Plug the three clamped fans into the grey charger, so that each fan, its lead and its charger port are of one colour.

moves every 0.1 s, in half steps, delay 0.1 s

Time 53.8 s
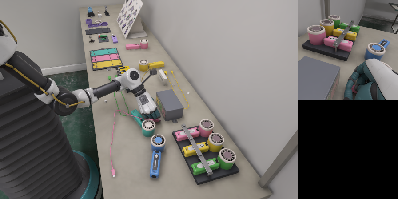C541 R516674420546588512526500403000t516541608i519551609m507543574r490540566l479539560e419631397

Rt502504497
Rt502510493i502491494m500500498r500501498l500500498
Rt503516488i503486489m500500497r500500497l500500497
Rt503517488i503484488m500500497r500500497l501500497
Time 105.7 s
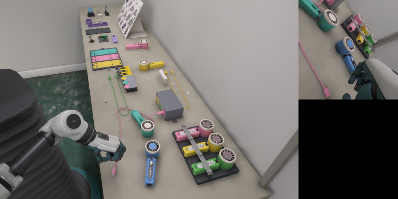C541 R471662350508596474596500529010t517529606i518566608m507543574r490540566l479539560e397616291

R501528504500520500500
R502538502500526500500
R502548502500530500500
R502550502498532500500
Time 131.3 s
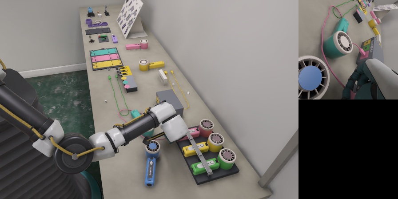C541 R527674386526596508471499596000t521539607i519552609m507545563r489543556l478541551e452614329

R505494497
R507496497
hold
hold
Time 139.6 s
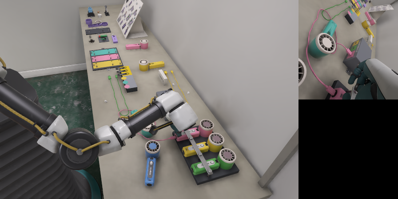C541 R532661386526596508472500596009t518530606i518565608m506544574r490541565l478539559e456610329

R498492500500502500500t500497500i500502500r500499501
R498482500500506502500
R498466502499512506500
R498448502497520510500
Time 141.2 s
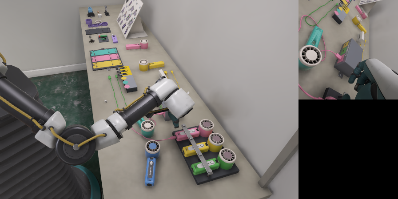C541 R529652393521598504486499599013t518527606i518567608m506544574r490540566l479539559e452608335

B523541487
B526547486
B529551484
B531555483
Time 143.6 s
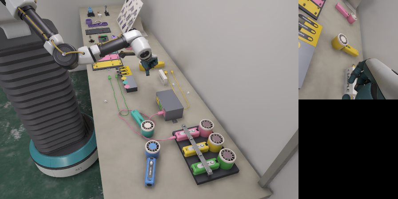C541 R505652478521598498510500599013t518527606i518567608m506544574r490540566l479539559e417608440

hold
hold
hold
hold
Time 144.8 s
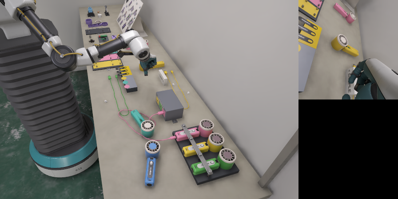C541 R501652480518598498518498598013t518527606i518567608m506544574r490540566l479539559e413608436

R440496517510532515500
R434496518510532515500
R436496520510534515500
R436498522510534515500
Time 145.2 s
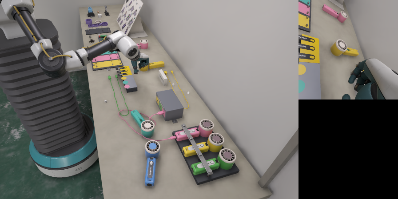C541 R488652483508600502541495591013t518527606i518567608m506544574r490540566l479539559e404607425

R436498520510534517500
R436498520510534517500
R436496520512534515500
R436496522512534515500
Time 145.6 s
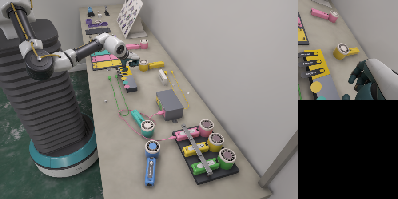C541 R473652488498600510564494576013t518527606i518567608m506544574r490540566l479539559e397602416

R436498522510534517500
R436500520510536517500
R438504519510536515500
R442508517512534515500
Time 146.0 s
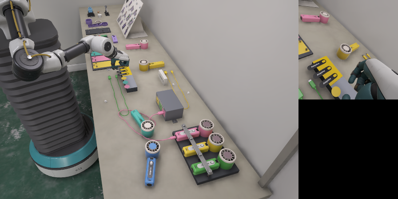C541 R461652491491598517580497560013t518527606i518567608m506544574r490540566l479539559e390600411

R450520516512534513500
R455532513513534511500
R463544512515534508500
R469548510513530509500
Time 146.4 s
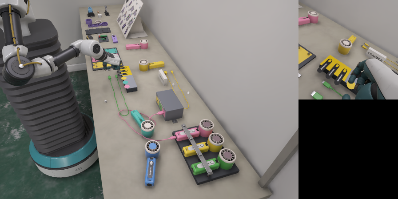C541 R451660494489594531593499536013t518527606i518567608m506544574r490540566l479539559e375611415

R479540507509522507500
R486526504506514503500
R494510503504508500500
R498502502
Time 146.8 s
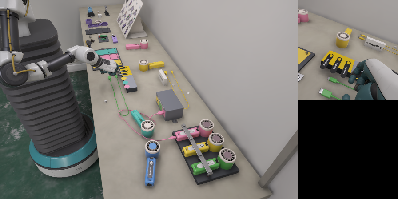C541 R448665495490593536596500527013t518527606i518567608m506544574r490540566l479539559e366617421

hold
R500498504
hold
R498498504t498489501i498512500
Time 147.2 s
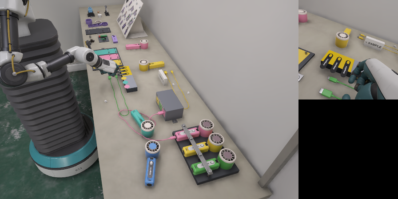C541 R448665495491593536596499527013t518527606i518567608m506544574r490540566l479539559e365618421

R497500506t496484508i497517508
R493504511t497485508
R490508515500498500500t499492506
R486510520t499496503i500502502
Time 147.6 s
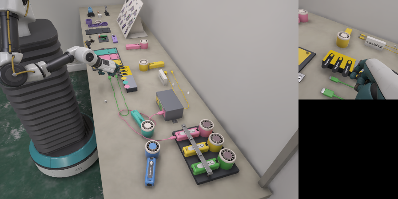C541 R447666496491593536596499527037t514511614i515584616m506544574r490540566l479539559e363620424

R484510522500496502500
R482510522t500499501
R484510520498498500500
R486512520
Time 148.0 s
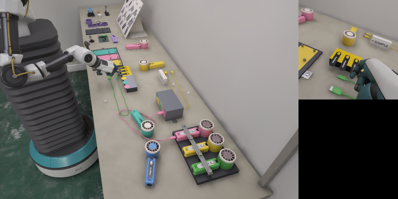C541 R443668500489593536596500529039t514510616i515584616m506544574r490540566l479539559e358625432

R488514518500498500500
R489520513
R495526507500498500500
R496528502
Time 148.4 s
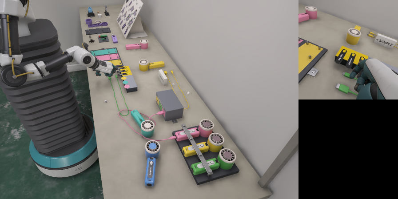C541 R441673503489593535595500530039t515510616i515584616m506544574r490540566l479539559e354628437

R496524500
R490516499
R479506496
R475500495
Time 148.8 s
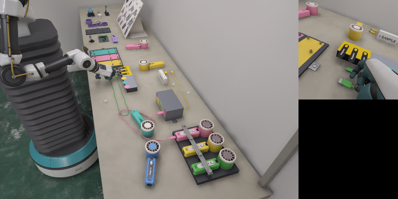C541 R438677502489593535595500530039t515510616i515584616m506544574r490540566l479539559e351628438

R475498495
R479498494
R484498498
hold
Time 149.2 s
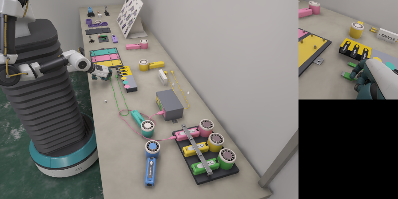C541 R434677500489593535595500530039t515510616i515584616m506544574r490540566l479539559e347626436

R498498502
R500498502
hold
hold
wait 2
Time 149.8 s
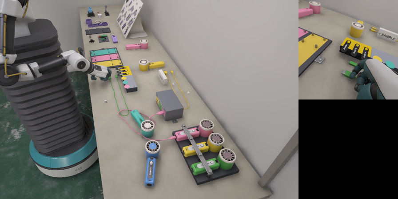C541 R434677500489593535595500530039t515510616i515584616m506544574r490540566l479539559e347626436

R502500504
R503500506
hold
hold
hold
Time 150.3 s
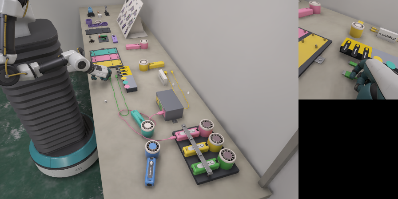C541 R434677501489593535595500530039t515510616i515584616m506544574r490540566l479539559e347626437

R508494503
R517490508
R526492513
R530496519
R528502517
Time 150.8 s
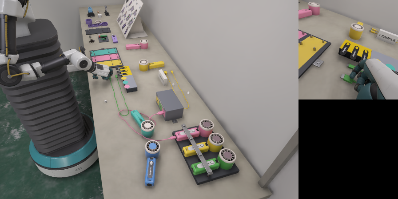C541 R438676502489593535595500530039t515510616i515584616m506544574r490540566l479539559e351628439

R520506512
R511514505
R502514502
R492510499
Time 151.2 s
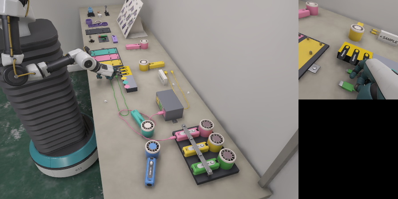C541 R442678504489593535595500530039t515510616i515584616m506544574r490540566l479539559e353630441

R486502498
R481498496
R479498496
R479498496
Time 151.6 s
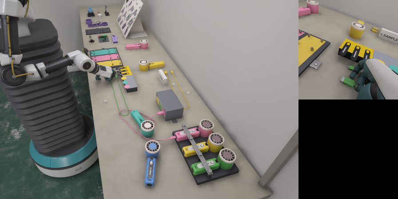C541 R439679503489593535595500530039t515510616i515584616m506544574r490540566l479539559e350629440

R479498496
R483498496
R486498498
hold
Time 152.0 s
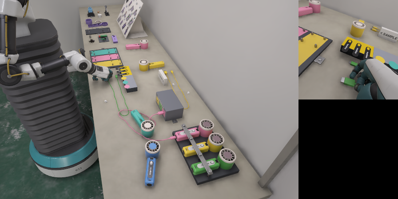C541 R435679501489593535595500530039t515510616i515584616m506544574r490540566l479539559e346627439

hold
hold
hold
R506498503500496500500t502510491i502488491
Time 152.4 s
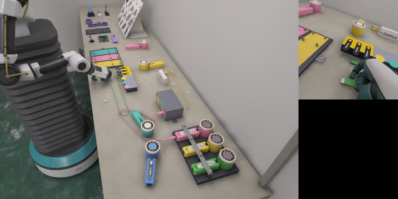C541 R434679501489593535595500530039t515510616i515584616m506544574r490540566l479539559e346627439

R513498505500490500500t502512491
R517498504500486500500i501490493
R517498504500486500500t501506497i501493498
R517500504500488500500t500502499
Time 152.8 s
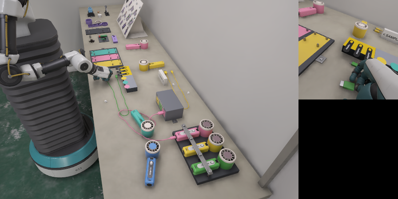C541 R437679502486593535593500537022t517521607i517572608m506544574r490540566l479539559e352627436

R515500504500488500500
R515500504500488500500t500501500
R513502505498490500500t501503500i500499500
R509504505498492500500t501504500
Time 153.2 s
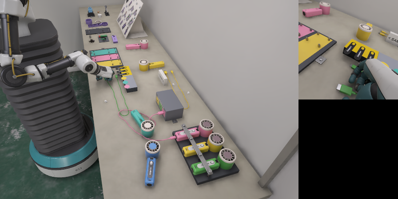C541 R439680502483593533589500545017t517523606i517568608m506544574r490540566l479539559e357627435

R504504504t500501500i500498500r500500499
R500504502t500503499i501496499m500500498r500500498l500500499
R500504502t500500499i500499500m499500500r499500500l500500501
R500504502t500501500i500501500m500500501r500500501l500500501
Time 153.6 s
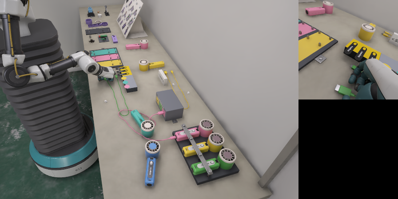C541 R440681502482593532588500547013t517527606i518565607m506544573r490540565l479539559e358627435

R500504502r500500501l500500501
R500504504
R500504504
hold
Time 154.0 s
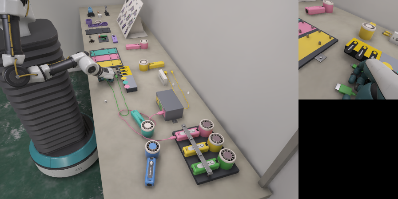C541 R440682502483593532588500547013t517527606i518567607m506544575r490540566l479539560e358628436

hold
hold
Rt500505500i500495500
hold
hold
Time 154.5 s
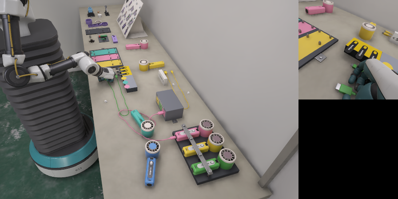C541 R440682502483593532588500547009t518530606i518563608m506544575r490540566l479539560e358628436

Ri501495500
hold
Rt500498500i501495500
Rt500499500i500499500m500500499
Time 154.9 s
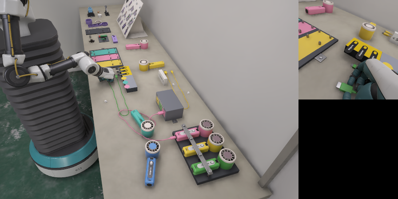C541 R440682503483593532588500547005t518531606i519560608m506544575r490540566l479539560e358628436

Rt500503499i500497498m500500497r500500498l500500498
Rt501507498i501495497r500500497l501500497
Rt501507497i501495497m500500497
Rt500508497i501493497m500500497r500500497l501501497
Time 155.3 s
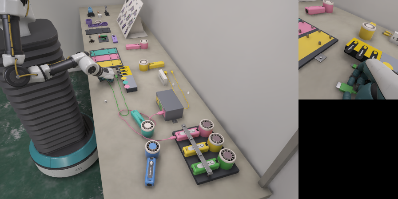C541 R440682502483593532588500547004t518532606i519559607m506544572r490540564l479539557e358628436

Ri501492497m500500497r500500497
Rm500500497l500500498
Rm500500497r500500497l500500498
hold
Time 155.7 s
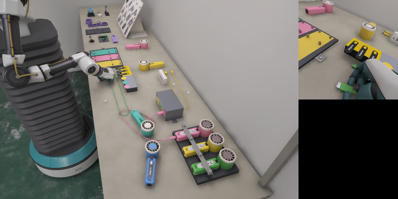C541 R440682502483593532588500547004t518533606i518559608m506544567r490540560l479540554e358628436

R500500502t501509496i502490495m500500497r500500497l500501498
R500496502t501514493i503486492m500500497r500501498l500501498
R500490502t501515492i503485491
R500478502t501514493i503486492m500501498r500501498l500501498
R502464498500504500500t500509496i502490495m500501498
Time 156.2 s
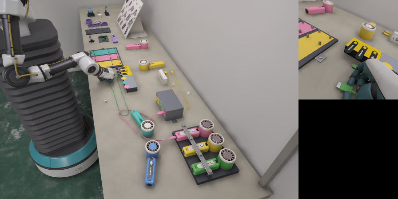C541 R440681502482593532588500547004t518533606i518559608m506544564r491541558l479541552e359627435

R505448487500516500500t500507497i501492496r499501499
R509434477500528498500
R515428470500536498500i502492496r499502499
R516432466500538500500t501509496i502490495
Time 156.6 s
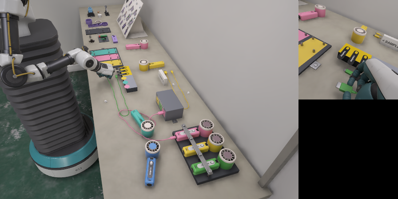C541 R442670499488593534594499535004t518533606i518559608m506545563r490541557l478542551e359622426

R521446457498538500500t501510495i502489494
R526462449498540500500t501512494i502488493
R531480440498540500500t501514493i503486492
R537490435500538500500t501515492i503485491
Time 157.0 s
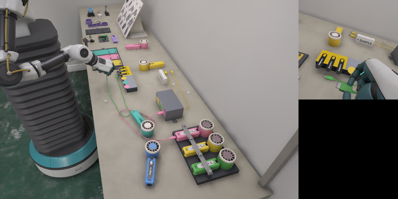C541 R447660488498593536600500507004t518533606i518559608m506545562r490543556l478542551e365610413

R545496438500538500500t501516491i503484490
R552498444500540500500t501512494i502488493
R558500447498540498500i501487492
R560498449498540498500t501508496i501491495
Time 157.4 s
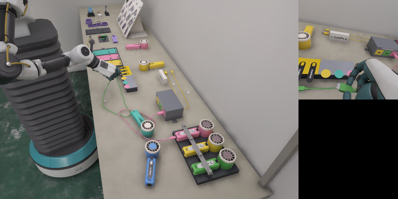C541 R457660475507593535598500480004t518533606i518559609m506545562r490543556l478542551e374600407

R563498452498540500500t501507497i502492496
R565498454498540500500
R568498458498538500500t500509496i501490495
R570498464498538500500t500510495i501489494
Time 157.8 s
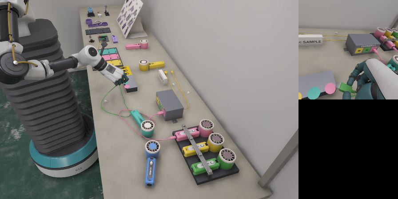C541 R471660464517594531588499453004t518533607i519559609m506545562r490543556l478542551e379604411

R573498469498538500500t501512494i502488493
R574500475498538498500t501514493i503486492
R574502477498540498500t501515492i503485490
R570508480498540500500i503484490
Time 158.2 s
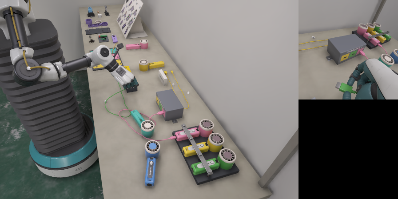C541 R486660457525594524572499431004t518533607i518559609m506545562r490543556l478542551e386618426

R561526485498538500500
R549544486498536500500t502515492
R538546481498532500500
R529536472498526498500
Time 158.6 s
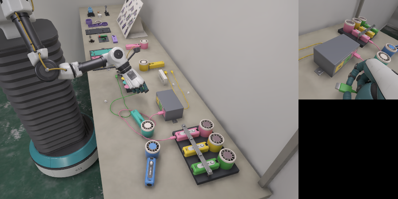C541 R499667453529594517551499414004t517533606i520559609m506545562r490543556l478542551e395625444

R524522461498520498500
R519510454498516500500t502514493i501486491
R520504451500514500500t502509496i500490494
R519504452500512498500t502507497i500492495
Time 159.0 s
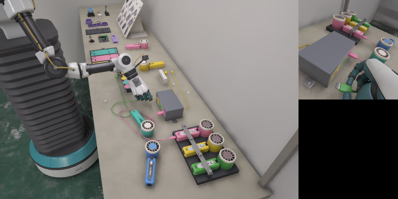C541 R504672444531594512539499408004t518533607i520559609m506545562r490543556l478542551e400624446

R519502454500512498500
R517502458498512500500
R516502466500510500500t500507496
R515504474500508500500
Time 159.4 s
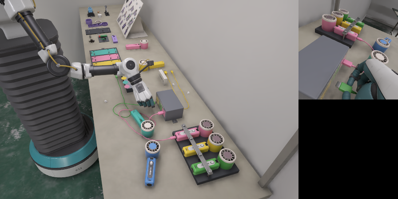C541 R509673434532594509530499405004t519533607i519559608m506545562r490543556l478542551e405621446

R510502483500506500500
R505500491498504500500
hold
R500496500
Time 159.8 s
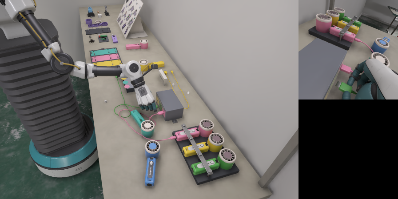C541 R511674431532594507527498404004t519533607i519559608m506545562r490543556l478542551e407620448

hold
hold
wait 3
R496494500
hold
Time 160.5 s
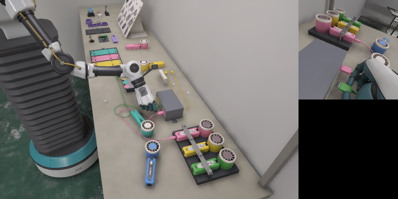C541 R511674431532594507527498404004t519533607i519559608m506545562r490543556l478542551e407620448

R496494500
hold
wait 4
R500498502502496500500
R502498502504494502500
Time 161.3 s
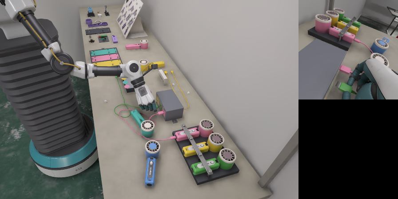C541 R511674431532594507528498404004t519533607i519559608m506545562r490543556l478542551e407620447

R502498502504494502500
R502496502
R502496502
R502496504
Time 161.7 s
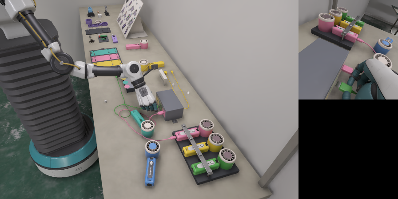C541 R512674431531594511531501405004t519533607i519559608m506545562r490543556l478542551e407619447

R502496504
R502496504
R502496502
hold
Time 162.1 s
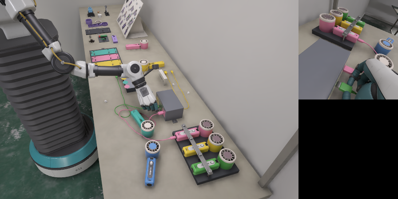C541 R512674432531594511531501405004t519533607i519559608m506545562r490543556l478542551e408619448

R500496502t499508496i501491495
Rt500509496i502490494
Rt499507497i501492495
Ri502491495
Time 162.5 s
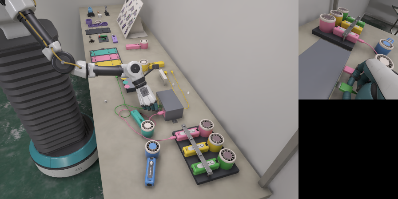C541 R513674432531594511531501405004t518533607i518559608m506545562r490543556l478542551e408619448

Rt500507497
hold
hold
hold
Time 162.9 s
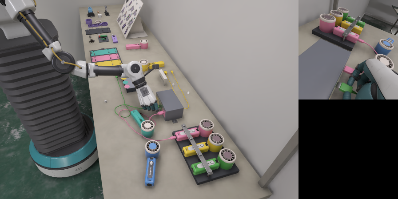C541 R513674432531594511531501405004t518533607i519559608m506545562r490543556l478542551e408619448

hold
R500496502t501511495i502489494m500500501
R502496504500502500500t501513493i502487492
Rt501514493i502485491
R502496504t502517491i504483489
R502496504t502520489i504480487m500500499
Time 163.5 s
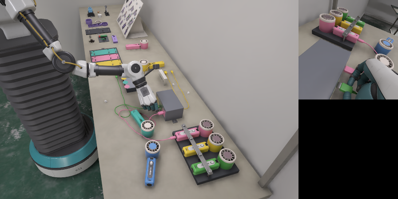C541 R513674432531594510530501404004t517533606i520559608m506545563r490543556l478542551e409619449

Rt503522486i503478484
Rt504525484i505476482
Rt505527481i506475479
hold
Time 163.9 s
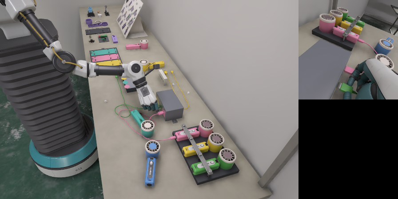C541 R513674432531594510530501404004t517533607i519559609m506545562r490543556l478542551e409619449

hold
hold
hold
hold
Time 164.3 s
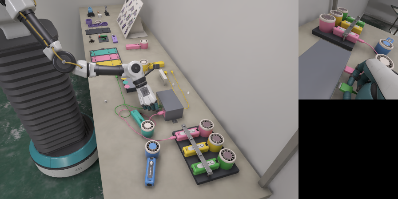C541 R513674432531594510530501405004t518533607i518559609m506545562r490543556l478542551e409619449

hold
R502496504502500502500
R505496505504502502500
R507494505
